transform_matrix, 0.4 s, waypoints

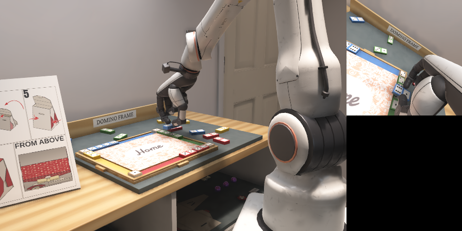R 491 -356 64, -6 2 -100, 85 -52 -6, 8, tips 25 46 155, 25 87 157, 9 64 89, -14 60 80, -31 60 73. Base. Camera 50 648 372, 39 -89 -24, -92 -40 -2
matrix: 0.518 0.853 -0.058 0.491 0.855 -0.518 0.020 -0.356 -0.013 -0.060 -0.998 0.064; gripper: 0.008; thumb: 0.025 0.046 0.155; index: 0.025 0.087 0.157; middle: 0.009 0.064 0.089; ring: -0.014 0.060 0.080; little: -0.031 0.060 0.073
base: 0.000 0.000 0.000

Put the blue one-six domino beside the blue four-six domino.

matrix: 0.402 0.912 -0.079 0.588 0.916 -0.400 0.033 -0.277 -0.001 -0.086 -0.996 0.062; gripper: 0.000; thumb: 0.026 0.052 0.152; index: 0.026 0.081 0.155; ring: -0.014 0.062 0.079; little: -0.031 0.060 0.072
